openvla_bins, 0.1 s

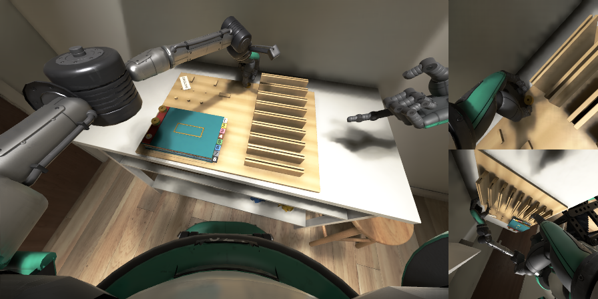R 315 -126 309, -90 -43 -6, -31 52 80, 56, tips 17 21 106, 26 143 97, 6 40 64, -10 38 59, -21 38 54. L 93 -264 616, 0 50 87, -48 76 -43, 35, tips 15 -22 124, 24 -72 125, 6 -72 125, -10 -40 66, -21 -39 59. Base. Head 1 52. Camera 446, 0 -49 -87

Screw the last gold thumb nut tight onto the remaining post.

128 128 128 128 128 128 147 128 128 128 128 128 128 128 128 128 128 128 128 128 128 128 128 129 130 128 128 128 93 128 128 128 128 128 128 128 128 128 128 128 128 128 128 128 128 128 128 128 128
